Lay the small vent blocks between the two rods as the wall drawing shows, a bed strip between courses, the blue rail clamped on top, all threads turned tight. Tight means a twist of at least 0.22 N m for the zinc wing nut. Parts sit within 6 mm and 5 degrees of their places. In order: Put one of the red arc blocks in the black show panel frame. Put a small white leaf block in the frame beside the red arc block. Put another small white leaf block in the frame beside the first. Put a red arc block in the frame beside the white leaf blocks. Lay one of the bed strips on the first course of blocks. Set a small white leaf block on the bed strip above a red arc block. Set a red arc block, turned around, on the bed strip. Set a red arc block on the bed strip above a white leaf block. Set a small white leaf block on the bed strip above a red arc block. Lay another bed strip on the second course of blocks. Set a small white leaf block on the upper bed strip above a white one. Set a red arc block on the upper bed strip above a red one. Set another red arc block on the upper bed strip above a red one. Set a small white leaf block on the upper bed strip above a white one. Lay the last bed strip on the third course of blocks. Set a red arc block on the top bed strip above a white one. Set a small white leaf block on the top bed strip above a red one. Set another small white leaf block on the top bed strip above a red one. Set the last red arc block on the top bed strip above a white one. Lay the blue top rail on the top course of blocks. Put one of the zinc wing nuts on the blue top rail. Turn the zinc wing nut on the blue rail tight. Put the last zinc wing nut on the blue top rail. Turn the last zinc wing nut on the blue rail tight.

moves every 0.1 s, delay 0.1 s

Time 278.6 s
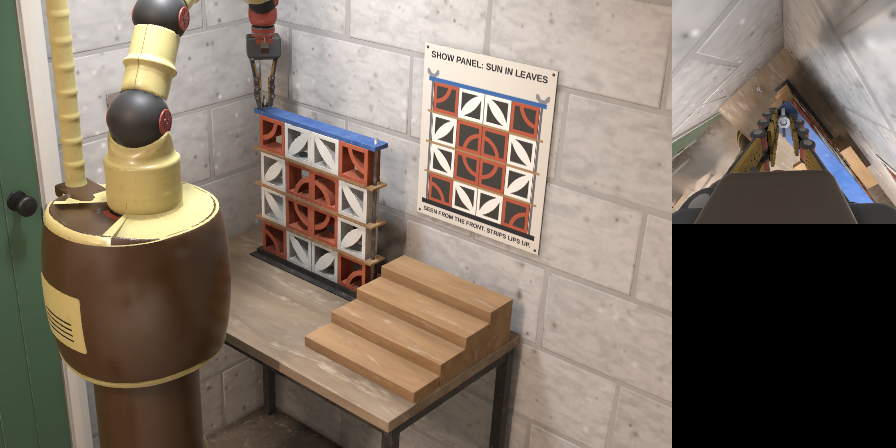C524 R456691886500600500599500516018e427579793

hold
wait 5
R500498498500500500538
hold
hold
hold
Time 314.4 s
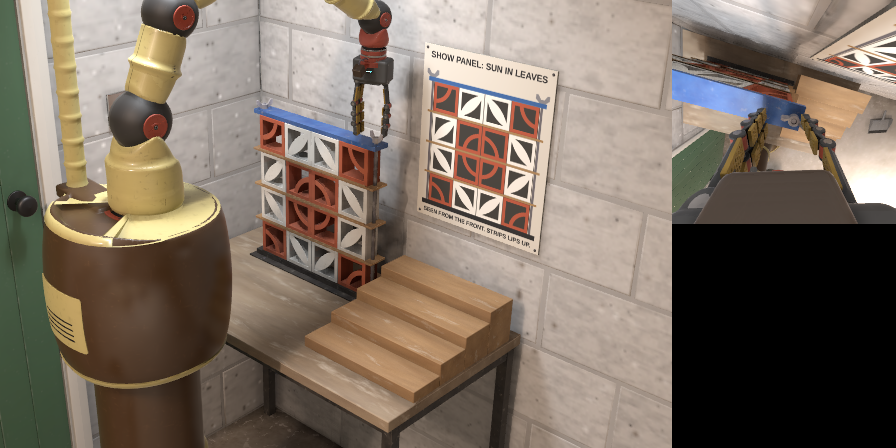C524 R524688815500600500590500457056e453565756

R471499511
R477500523
R494500531
R511499530
R525500517
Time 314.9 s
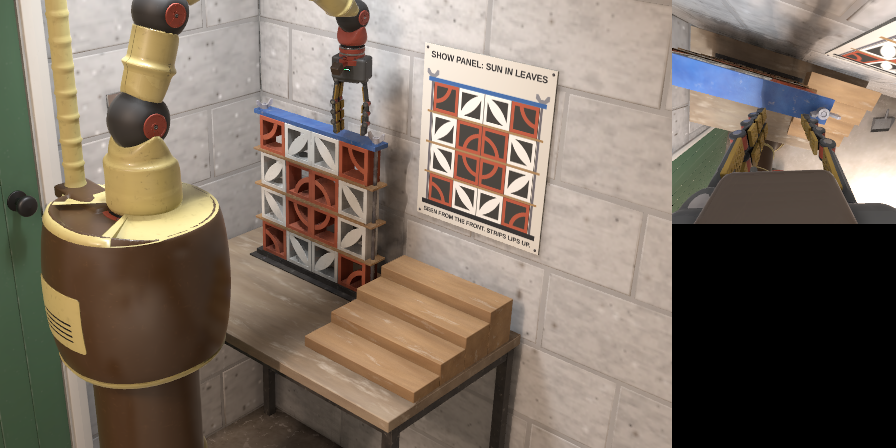C524 R515688824500600499590499457056e451567762

R531499502
R528498484
R518497473
R502496468
R487497470
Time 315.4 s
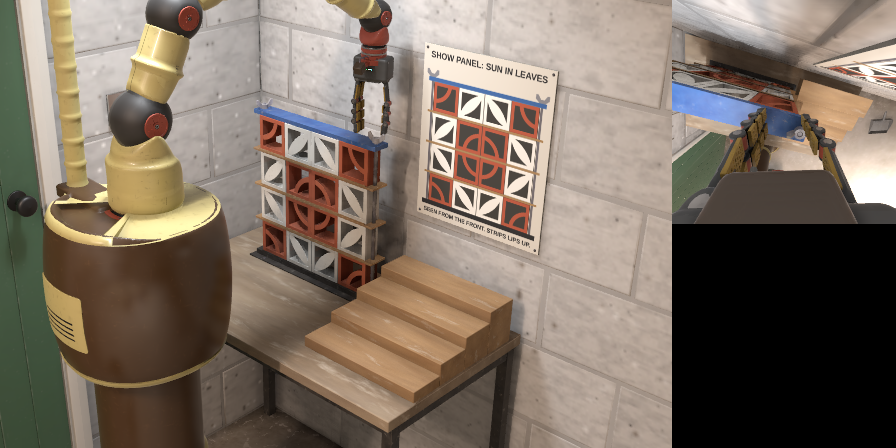C524 R528688821499600500590501457056e456568759

R475498481
R468499493
R471499511
R477500523
R492502530
